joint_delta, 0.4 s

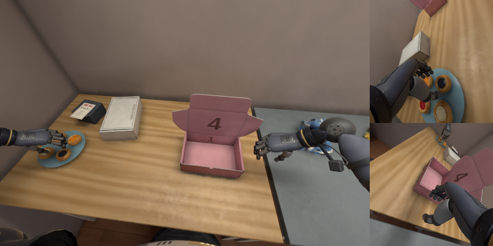R joints 6 58 -7 110 91 -81 -60, 408 -303 129, 3 0 -100, 15 99 0, 52, tips 15 13 124, 21 80 125, 4 81 125, -12 81 121, -27 83 109. L joints 29 82 -53 61 138 -62 -110, 428 597 81, 16 6 -98, -45 89 -2, 52, tips 15 -13 125, 21 -80 125, 4 -80 125, -12 -81 122, -28 -83 109. Torso joints 748. Base. Head 3 50. Camera 127 5 655, 64 3 -77, 5 -100 0

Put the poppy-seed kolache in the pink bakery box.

R501503500493505493498501t500501500i500500500m500500500r500500500l500500500 L530492450489515515485501t500500500i500500500m500500500r500500500 B500500500
